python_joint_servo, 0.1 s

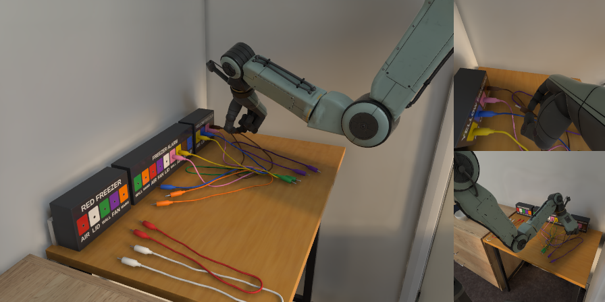R joints 6 17 94 -27 -101 101, 622 -142 65, 32 12 -94, -30 -93 -23, 0, tips 23 43 128, 25 67 131, 8 54 76, -13 52 68. Torso joints 680. Camera 131 798 494, 44 -80 -41, -88 -48 0
arm.servo_j([0.100, 0.301, 1.633, -0.477, -1.771, 1.769])
arm.gripper.move(0.000)
arm.move_thumb(0.023, 0.043, 0.128)
arm.move_index(0.025, 0.067, 0.131)
arm.move_middle(0.008, 0.054, 0.076)
arm.move_ring(-0.013, 0.052, 0.068)
torso.move(0.680)

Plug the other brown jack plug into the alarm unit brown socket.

arm.servo_j([0.059, 0.299, 1.647, -0.393, -1.735, 1.690])
arm.move_thumb(0.025, 0.051, 0.125)
arm.move_index(0.026, 0.060, 0.127)
